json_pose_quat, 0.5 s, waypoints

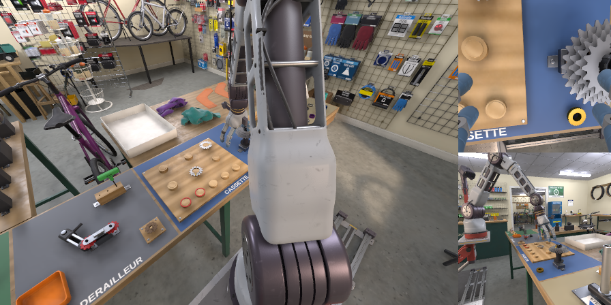R 673 -357 143, 19 -16 -97, -2 -99 16, 117, tips 18 -66 147, 18 67 147, -18 67 147, -18 -67 147. Base. Camera 212 132 631, 54 -52 -67, -70 -72 0
{"arm": {"position": [0.673, -0.357, 0.143], "rotation": [0.079, 0.992, -0.003, 0.096], "gripper": 0.117, "thumb": [0.018, -0.066, 0.147], "index": [0.018, 0.067, 0.147], "middle": [-0.018, 0.067, 0.147], "ring": [-0.018, -0.067, 0.147]}, "base": [0.000, 0.000, 0.000]}

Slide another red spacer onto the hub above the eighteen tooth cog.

{"arm": {"position": [0.643, -0.245, 0.123], "rotation": [0.080, 0.992, -0.003, 0.099], "gripper": 0.085, "thumb": [0.018, -0.053, 0.147], "index": [0.018, 0.046, 0.147], "middle": [-0.018, 0.046, 0.147], "ring": [-0.018, -0.046, 0.147]}}
